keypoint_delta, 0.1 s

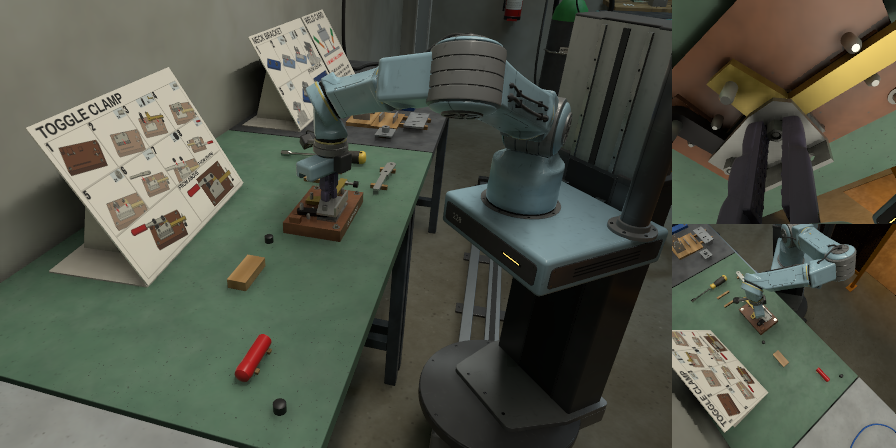R -8 460 955, 0 100 0, 68 0 73, 11. Base. Camera 1363, 0 49 87, 100 -1 0

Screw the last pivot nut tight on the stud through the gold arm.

R501500500491500490509500509 B500500500
